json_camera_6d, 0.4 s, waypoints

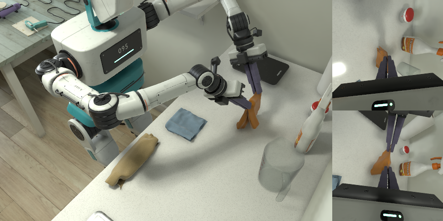R 287 -19 1083, 70 32 64, 68 -2 -74, 3. L 340 -76 1135, 34 90 29, 67 -2 -74, 4. Base. Camera 1837, -3 -68 -74
{"right": {"position": [0.287, -0.019, 1.083], "rotation": [0.226, -0.946, 0.232, 0.678, -0.019, -0.735], "gripper": 0.003}, "left": {"position": [0.340, -0.076, 1.135], "rotation": [0.659, -0.443, 0.607, 0.672, -0.015, -0.741], "gripper": 0.004}, "base": [0.000, 0.000, 0.000]}

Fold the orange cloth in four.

{"right": {"position": [0.267, -0.008, 1.109], "rotation": [0.251, -0.945, 0.207, 0.695, 0.027, -0.719], "gripper": 0.000}, "left": {"position": [0.323, -0.065, 1.160], "rotation": [0.659, -0.439, 0.610, 0.690, 0.031, -0.723], "gripper": 0.000}, "base": [0.000, 0.000, 0.000]}
